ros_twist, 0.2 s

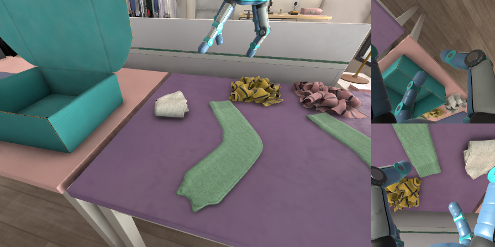R 518 -186 1016, 13 1 -99, 88 46 11, 71, tips 0 -43 123, 94 0 110, 0 41 123, -91 0 113. L 268 266 1102, 1 1 -100, -94 33 -1, 30, tips 0 22 123, 95 0 110, 0 -21 123, -93 0 111. Base. Head -10 38. Camera 162 -15 1095, 78 -14 -62, -17 -98 0

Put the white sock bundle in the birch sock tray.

right_twist: {linear: {x: 0.027, y: 0.097, z: -0.100}, angular: {x: 0.02, y: -0.07, z: -0.72}}
right_gripper: {position: 0.072}
right_thumb: {thumb_x: 0.000, thumb_y: 0.000, thumb_z: 0.000}
right_index: {index_x: 0.007, index_y: 0.000, index_z: -0.007}
right_middle: {middle_x: 0.000, middle_y: 0.000, middle_z: 0.000}
right_ring: {ring_x: -0.009, ring_y: 0.000, ring_z: -0.010}
left_twist: {linear: {x: 0.000, y: 0.000, z: 0.000}, angular: {x: 0.00, y: 0.00, z: 0.00}}
left_gripper: {position: 0.030}
left_thumb: {thumb_x: 0.000, thumb_y: 0.000, thumb_z: 0.000}
left_index: {index_x: 0.000, index_y: 0.000, index_z: 0.000}
left_middle: {middle_x: 0.000, middle_y: 0.000, middle_z: 0.000}
left_ring: {ring_x: 0.000, ring_y: 0.000, ring_z: 0.000}
cmd_vel: {linear: {x: 0.000, y: 0.000}, angular: {z: 0.00}}
head: {pan: 0.00, tilt: 0.00}
